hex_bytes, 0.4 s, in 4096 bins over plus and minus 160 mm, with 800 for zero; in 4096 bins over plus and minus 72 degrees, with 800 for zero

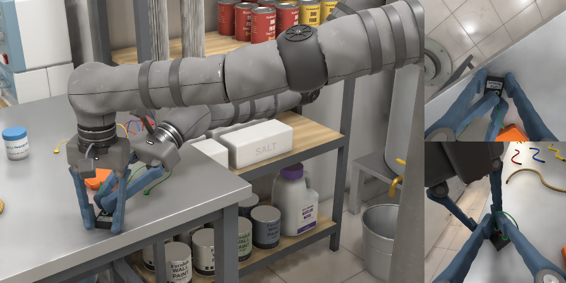R -207 536 864, -60 37 -70, -76 0 65, 4. L -207 558 834, -4 100 -1, -99 -4 16, 33. Camera 576, -1 43 90, 100 2 0

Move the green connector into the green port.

88580F7BF800800800FFF7FF800800800800800DD2
